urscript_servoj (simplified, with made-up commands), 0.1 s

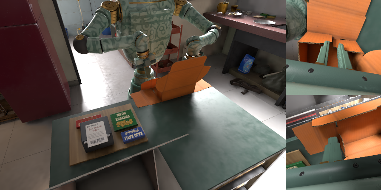R joints 71 46 -81 127 95 -99 111, 391 -137 937, 15 16 -97, 3 99 17, 0. L joints 66 30 -76 102 101 -114 14, 442 116 889, 2 1 -100, 100 -3 2, 20. Torso joints 349. Base. Camera 1114 -472 1412, -73 30 -61, 39 92 -2
right: servoj([1.2474, 0.8074, -1.4066, 2.2095, 1.6499, -1.7217, 1.9405])
right: rq_move(255)
left: servoj([1.1583, 0.5246, -1.3305, 1.7884, 1.7613, -1.9912, 0.2484])
left: rq_move(209)
set_torso([0.349])
set_base([0.000, 0.000, 0.0000])

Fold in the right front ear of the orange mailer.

right: servoj([1.2438, 0.8179, -1.4243, 2.2260, 1.7002, -1.7311, 1.9487])
left: servoj([1.1385, 0.5196, -1.3320, 1.7677, 1.7364, -1.9766, 0.2286])
